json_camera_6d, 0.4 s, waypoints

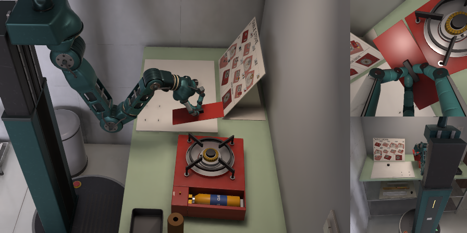R 84 -30 1735, 46 63 62, -80 60 -3, 9, tips 0 -10 148, 16 9 152, -8 5 148. Base. Camera 1370, 1 -71 -70
{"arm": {"position": [0.084, -0.030, 1.735], "rotation": [0.391, 0.483, -0.784, -0.797, 0.603, -0.026], "gripper": 0.009, "thumb": [0.000, -0.010, 0.148], "index": [0.016, 0.009, 0.152], "middle": [-0.008, 0.005, 0.148]}, "base": [0.000, 0.000, 0.000]}

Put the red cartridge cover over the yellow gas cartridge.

{"arm": {"position": [0.111, 0.057, 1.617], "rotation": [0.318, 0.387, -0.866, -0.794, 0.607, -0.021], "gripper": 0.000, "thumb": [0.000, -0.004, 0.144], "index": [-0.006, -0.004, 0.138], "middle": [0.005, -0.003, 0.139]}, "base": [0.000, 0.000, 0.000]}
